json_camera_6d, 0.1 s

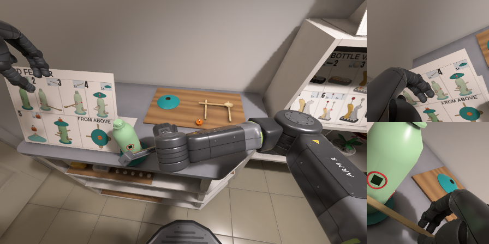R -76 83 515, -5 53 84, -28 -82 50, 6, tips 15 36 124, 24 57 125, 6 58 125, -10 42 57, -22 41 53. L -317 -93 299, 0 66 75, 23 73 -64, 40, tips 15 -19 124, 24 -75 126, 7 -74 125, -10 -40 66, -21 -39 59. Base. Camera 506, 0 -66 -75
{"right": {"position": [-0.076, 0.083, 0.515], "rotation": [-0.959, 0.212, -0.188, -0.279, -0.819, 0.501], "gripper": 0.006, "thumb": [0.015, 0.036, 0.124], "index": [0.024, 0.057, 0.125], "middle": [0.006, 0.058, 0.125], "ring": [-0.010, 0.042, 0.057], "little": [-0.022, 0.041, 0.053]}, "left": {"position": [-0.317, -0.093, 0.299], "rotation": [0.973, -0.174, 0.151, 0.231, 0.734, -0.638], "gripper": 0.040, "thumb": [0.015, -0.019, 0.124], "index": [0.024, -0.075, 0.126], "middle": [0.007, -0.074, 0.125], "ring": [-0.010, -0.040, 0.066], "little": [-0.021, -0.039, 0.059]}, "base": [0.000, 0.000, 0.000]}

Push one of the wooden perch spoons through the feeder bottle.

{"right": {"position": [-0.076, 0.084, 0.514], "rotation": [-0.966, 0.193, -0.171, -0.254, -0.824, 0.506], "gripper": 0.000, "thumb": [0.016, 0.043, 0.122], "index": [0.023, 0.055, 0.124], "middle": [0.006, 0.053, 0.123], "ring": [-0.010, 0.042, 0.057], "little": [-0.021, 0.041, 0.053]}, "left": {"position": [-0.316, -0.093, 0.299], "rotation": [0.973, -0.174, 0.151, 0.231, 0.734, -0.638], "gripper": 0.040, "thumb": [0.015, -0.019, 0.124], "index": [0.024, -0.075, 0.126], "middle": [0.007, -0.075, 0.125], "ring": [-0.010, -0.040, 0.066], "little": [-0.021, -0.039, 0.059]}, "base": [0.000, 0.000, 0.000]}
